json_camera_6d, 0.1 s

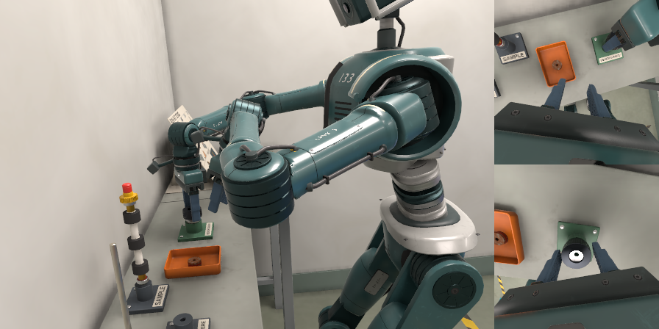R -144 126 1021, 7 97 25, -40 -20 89, 58. L -61 84 866, -27 87 41, 43 -28 86, 42. Base. Camera 441, -8 -96 -26
{"right": {"position": [-0.144, 0.126, 1.021], "rotation": [-0.914, 0.161, -0.371, -0.399, -0.202, 0.894], "gripper": 0.058}, "left": {"position": [-0.061, 0.084, 0.866], "rotation": [-0.862, -0.407, 0.302, 0.431, -0.275, 0.859], "gripper": 0.042}, "base": [0.000, 0.000, 0.000]}

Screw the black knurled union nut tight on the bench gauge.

{"right": {"position": [-0.144, 0.126, 1.021], "rotation": [-0.906, 0.165, -0.390, -0.418, -0.202, 0.886], "gripper": 0.058}, "left": {"position": [-0.061, 0.084, 0.866], "rotation": [-0.862, -0.407, 0.302, 0.431, -0.276, 0.859], "gripper": 0.042}, "base": [0.000, 0.000, 0.000]}
